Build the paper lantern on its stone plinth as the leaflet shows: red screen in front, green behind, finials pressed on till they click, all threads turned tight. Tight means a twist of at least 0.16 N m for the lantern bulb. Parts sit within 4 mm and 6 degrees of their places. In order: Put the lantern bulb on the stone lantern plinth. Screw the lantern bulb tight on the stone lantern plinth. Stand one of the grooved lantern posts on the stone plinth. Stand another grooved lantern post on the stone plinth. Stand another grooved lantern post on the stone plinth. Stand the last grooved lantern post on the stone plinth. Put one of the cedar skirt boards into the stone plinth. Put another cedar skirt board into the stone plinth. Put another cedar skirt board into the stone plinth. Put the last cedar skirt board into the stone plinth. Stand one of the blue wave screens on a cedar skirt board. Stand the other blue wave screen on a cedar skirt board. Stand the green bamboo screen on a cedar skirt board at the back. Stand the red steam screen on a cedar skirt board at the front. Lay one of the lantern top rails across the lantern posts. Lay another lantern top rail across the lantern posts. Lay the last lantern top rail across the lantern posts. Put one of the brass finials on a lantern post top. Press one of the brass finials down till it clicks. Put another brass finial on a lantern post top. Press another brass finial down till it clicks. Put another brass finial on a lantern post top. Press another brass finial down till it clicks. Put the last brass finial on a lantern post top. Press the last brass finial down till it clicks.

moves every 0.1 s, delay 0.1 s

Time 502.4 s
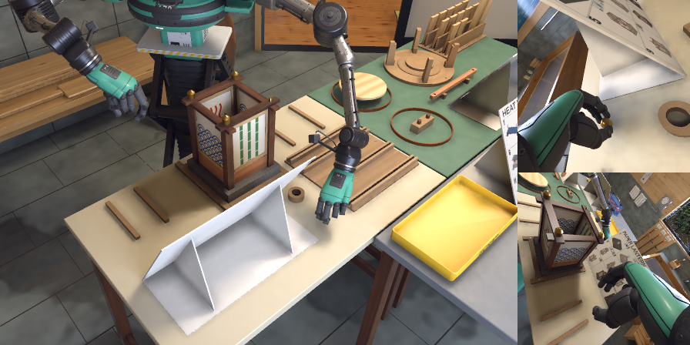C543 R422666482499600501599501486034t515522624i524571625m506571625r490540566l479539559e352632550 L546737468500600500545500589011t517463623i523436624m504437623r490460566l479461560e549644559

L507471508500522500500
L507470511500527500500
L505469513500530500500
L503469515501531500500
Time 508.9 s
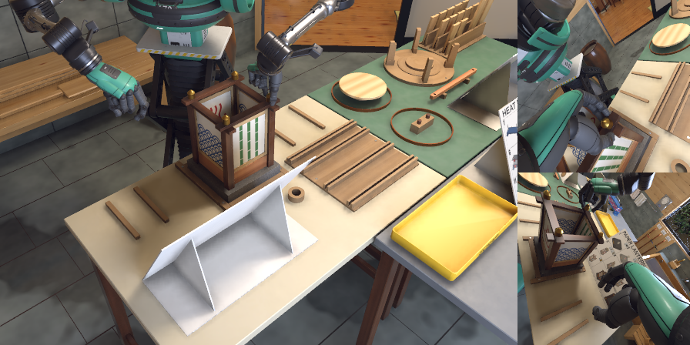C543 R422666482499600501599501486034t515522624i524571625m506571625r490540566l479539559e352632550 L507673514502600502520501402030t515476624i524430625m506430625r490460566l479461560e549619557

L500487501
L500489502
hold
L499498501
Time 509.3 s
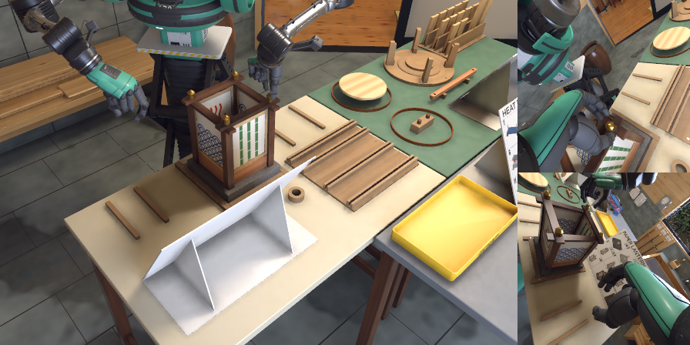C543 R422666482499600501599501486034t515522624i524571625m506571625r490540566l479539559e352632550 L507669514502600502520501402030t515476624i524430625m506431625r490460566l479461560e550619558

hold
hold
Lt500496500i500504500m500505500
hold
Lt500496500i500504500m500505500
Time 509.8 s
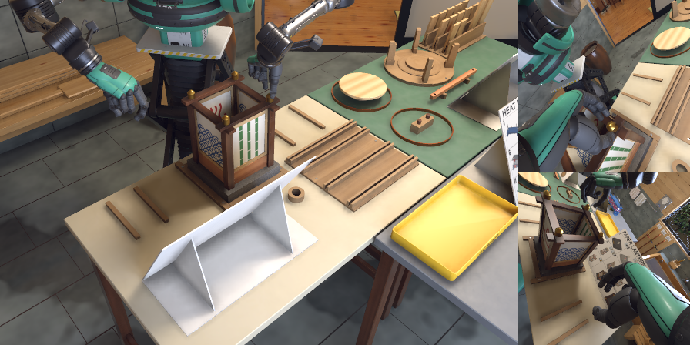C543 R422666482499600501599501486034t515522624i524571625m506571625r490540566l479539559e352632550 L507668514502600502520501402027t515474624i524432625m506433625r490460566l479461560e550619558

Lt500497500i500504500m500505500
Lt500497500i500504500m500505500
Lt500497500i500504500m500505500
Lt500497500i500505500m500505500
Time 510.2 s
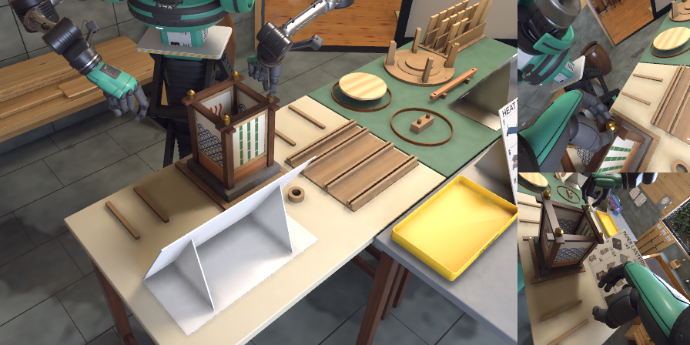C543 R422666482499600501599501486034t515522624i524571625m506571625r490540566l479539559e352632550 L507668514502600502520501402016t515470624i524438625m506440625r490460566l479461560e550619558

Lt500497500i500504500m500505500
Lt500497500i500505500m500505500
Lt500496500i500505500m500505500
Li500505500m500505500
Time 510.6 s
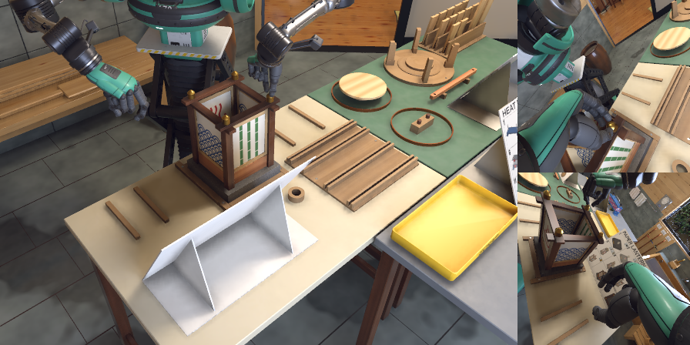C543 R422666482499600501599501486034t515522624i524571625m506571625r490540566l479539559e352632550 L507668514502600502520501402008t516467624i524442625m506445626r490460566l479461560e550619558

Lt499496500i500505500
Lt499496500i500505500
Lt500496500
Lt500496501
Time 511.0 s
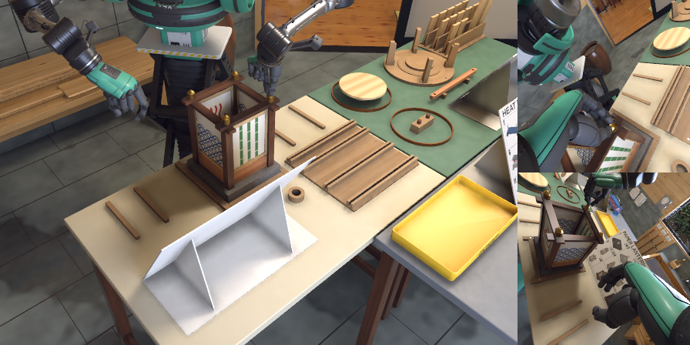C543 R422666482499600501599501486034t515522624i524571625m506571625r490540566l479539559e352632550 L507669514502600502520501402000t515462624i524448626m506449626r490460566l479461560e550619558

Lt500496500
Lt500497499i499502499m500502499
Lt502485494i498508497m499508496r500500498l500499498
Lt503474487i496513494m499513492r500500497l501500497
Lt502481492i497509496m499509495r500500497l501500497
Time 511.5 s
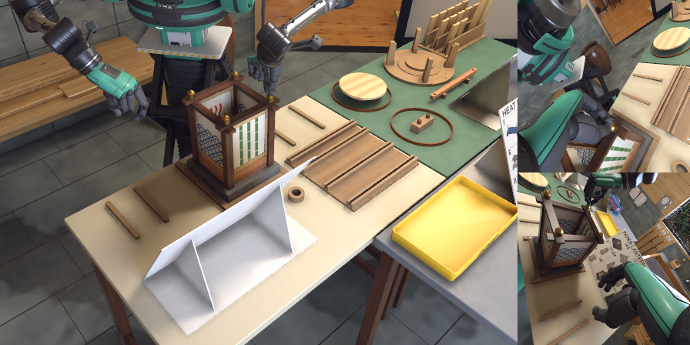C543 R422666482499600501599501486034t515522624i524571625m506571625r490540566l479539559e352632550 L507668514502600502520501402000t515459624i524450625m506450625r490460566l479461559e550619558

Lt501491497i499505498m501504498r500500497l501500497
Lt501501500i501501500m502499501r500500497
L501501501r500500497l500500498
L501503501i500501500r500499497l500499498
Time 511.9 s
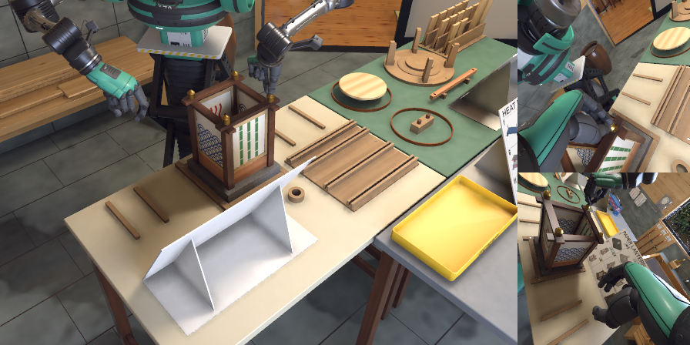C543 R422666482499600501599501486034t515522624i524571625m506571625r490540566l479539559e352632550 L507669514502600502520501402000t515458624i524450626m506451625r490460561l479461555e550619558

L500505500r500499498
L500505500r500499499
L500506500t500495498i499505498m500503499r500499501l500500501
L500507500r500500502l500500502
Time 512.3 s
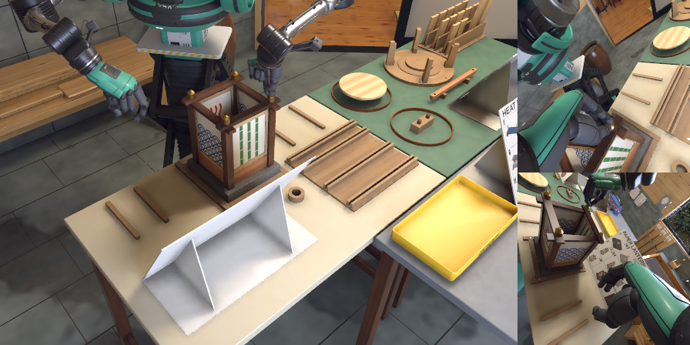C543 R422666482499600501599501486034t515522624i524571625m506571625r490540566l479539559e352632550 L507670514502600502520501402000t515459624i524450626m506452624r490459559l479460554e550619558

L500509500t501493498i498505498r500500503
L501511499m500501500l500501502
L502513499
L502514499
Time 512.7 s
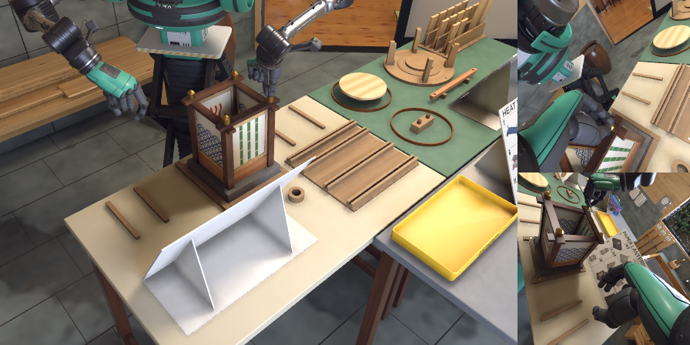C543 R422666482499600501599501486034t515522624i524571625m506571625r490540566l479539559e352632550 L507670514502600501520501402000t515459624i525450626m506454623r491459562l479460556e550619558

L502516499
L502518499501500500500
L502501498
hold
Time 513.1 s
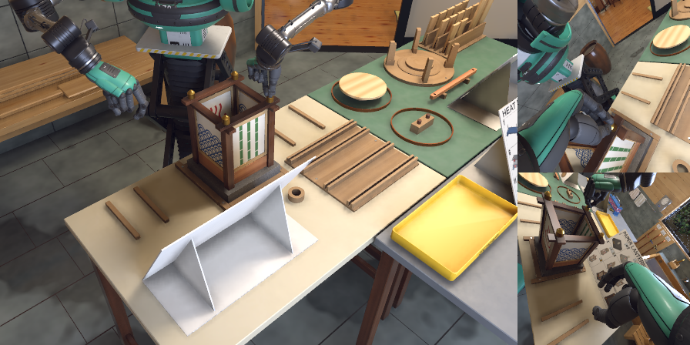C543 R421666483499600501599501486034t515522624i524571625m506571625r490540566l479539559e352632550 L507670515502600501520501402000t515459624i525450626m506454623r490459562l478461557e550619558

hold
hold
hold
hold
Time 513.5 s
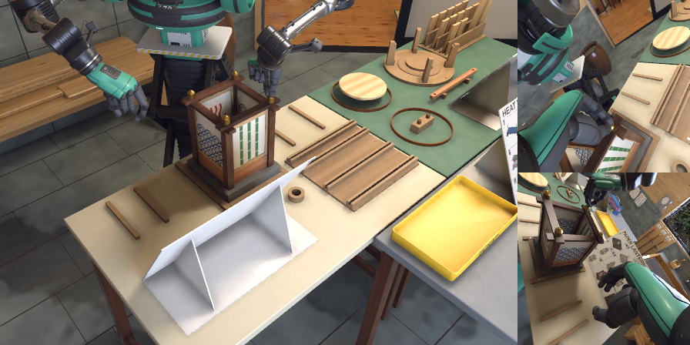C543 R422666482499600501599501486034t515522624i524571625m506571625r490540566l479539559e352632550 L507670514502600502520502402000t516459624i524451625m506453624r490459562l478461557e550619558

hold
L501495500t500495499r500500501
L499488501t500501500i500497501m501494501l501500501
R500500500 L491482506t499512500i501486501m501483501r499500502l500500502
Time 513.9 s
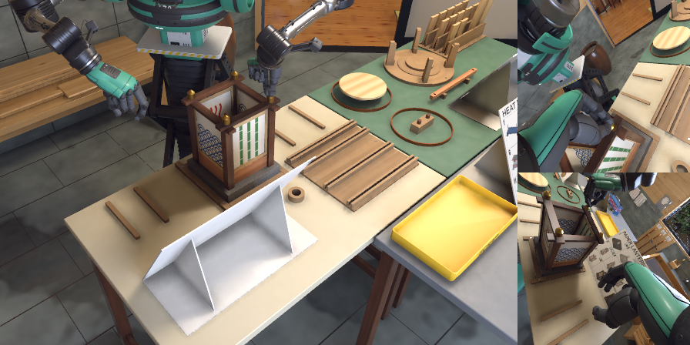C543 R422666482499600501599501486034t515522624i524571625m506571625r490540566l479539559e352632550 L507669514502600502520502402000t516459624i524451625m506453624r491459563l478461557e550619558

L482481512t499518500i501480500m500479501l500500502
L477489520t500517500i500481500m500482500r500500502l500500502
L478500527i499489499m500490500
L489514535
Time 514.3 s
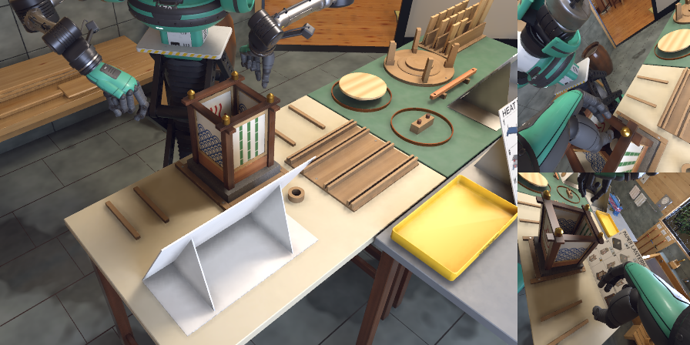C543 R422666482499600501599501486034t515522624i524571625m506571625r490540566l479539559e352632550 L501663519502600502520501402026t515474624i525433626m506433625r490459565l478461559e550618558

L502523540r500501501
L520528543i500499500
L534529543
L537524536501500500500
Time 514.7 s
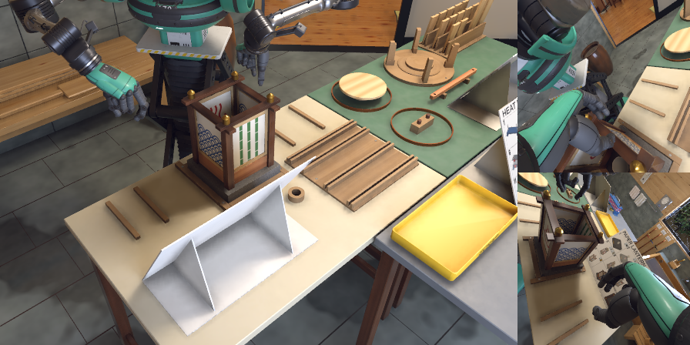C543 R422666482499600501599501486034t515522624i524571625m506571625r490540566l479539559e352632550 L501671535502600502520501402034t515478624i524429625m507429625r490460566l479461559e556624569

L534517527
L531513520
L531512517501500500500e505504534
Re499498501 L540514521e503493540
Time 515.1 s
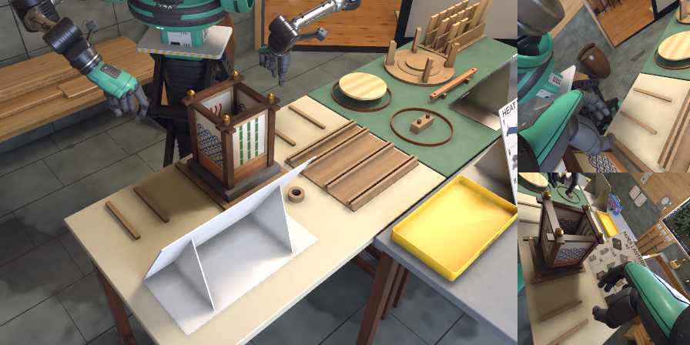C543 R422666482499600501599501486034t515522624i524571625m506571625r490540566l479539559e352632550 L516680547502600502520502402034t515478624i524429625m507429625r490460566l479461559e562632589

L552516526e500484547
L557516528e498477547
L555514525e495471536
L544511519e495471524
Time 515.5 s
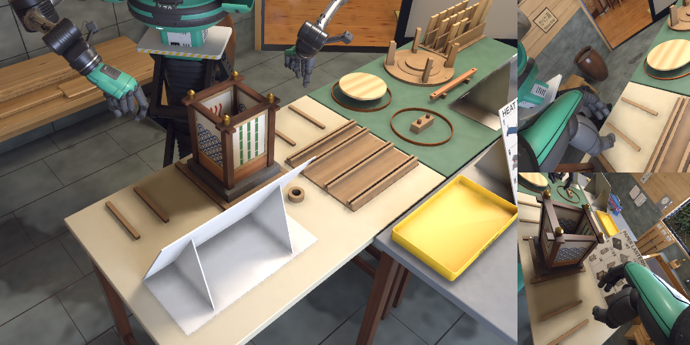C543 R422666482499600501599501486034t515522624i524571625m506571625r490540566l479539559e352632550 L535687557501600503520502402034t515478624i524429625m507429625r490460566l479461559e562627607

L531508513e495478512
L516504507
L506502502
hold
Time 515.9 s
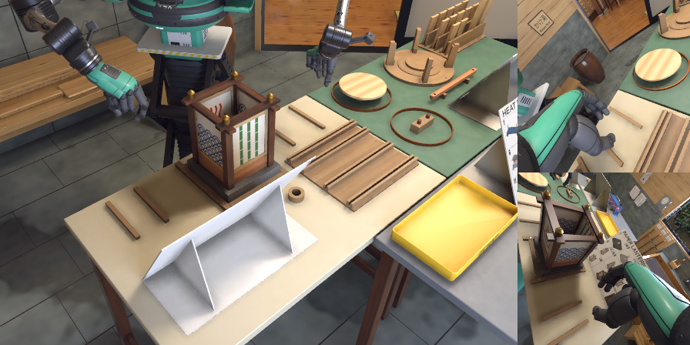C543 R422666482499600501599501486034t515522624i524571625m506571625r490540566l479539559e352632550 L549690564501600503520503402034t515478624i524429625m507429625r490460566l479461559e560617614

hold
hold
hold
hold
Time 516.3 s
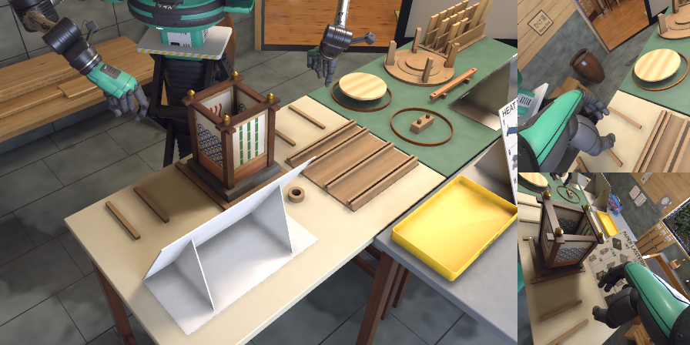C543 R422666482499600501599501486034t515522624i524571625m506571625r490540566l479539559e352632550 L550690564502600503520502402034t515478624i524429625m507429625r490460566l479461559e560618614

hold
hold
hold
hold
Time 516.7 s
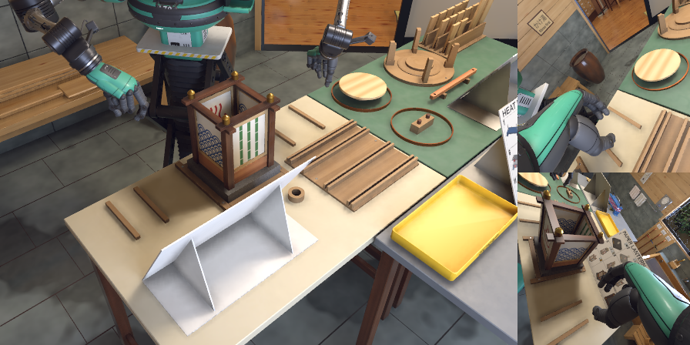C543 R422666482499600501599501486034t515522624i524571625m506571625r490540566l479539559e352632550 L550690564502600503520502402034t515478624i524429625m507429625r490460566l479461559e560618614

done
